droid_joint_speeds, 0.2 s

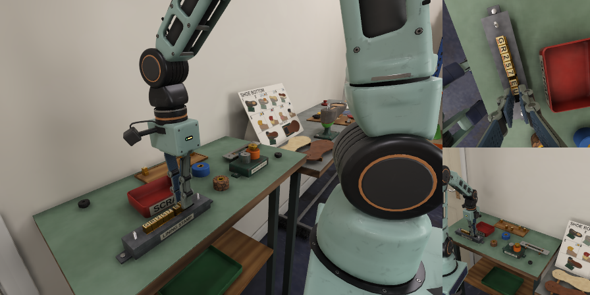R joints -8 7 -11 128 2 45 -79, 380 -13 56, 0 0 -100, 97 -26 0, 12. Torso joints 311. Base. Camera 92 330 343, 44 -82 -36, -89 -45 -5

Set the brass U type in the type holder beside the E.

[-0.03, 0.03, 0.03, -0.01, 0.00, -0.02, 0.06, 1.00, 0.000, 0.000, 0.000, 0.00]
